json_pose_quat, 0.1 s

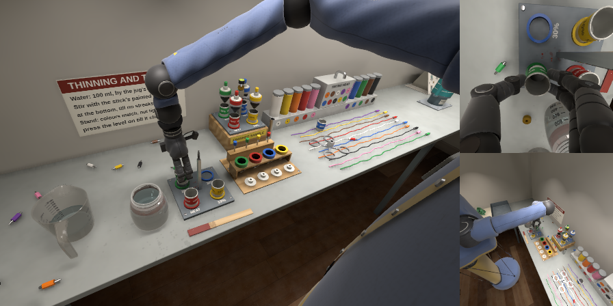R 744 37 82, 0 -9 -100, -99 14 -1, 37, tips 0 -30 177, 15 29 178, -15 31 178. Base. Camera 154 286 695, 60 -49 -63, -58 -81 7
{"arm": {"position": [0.744, 0.037, 0.082], "rotation": [0.030, 0.656, -0.754, 0.031], "gripper": 0.037, "thumb": [0.000, -0.030, 0.177], "index": [0.015, 0.029, 0.178], "middle": [-0.015, 0.031, 0.178]}, "base": [0.000, 0.000, 0.000]}

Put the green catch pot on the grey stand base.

{"arm": {"position": [0.745, 0.043, 0.074], "rotation": [0.063, 0.654, -0.751, 0.059], "gripper": 0.022, "thumb": [0.000, -0.020, 0.174], "index": [0.015, 0.022, 0.176], "middle": [-0.015, 0.023, 0.176]}, "base": [0.000, 0.000, -0.002]}
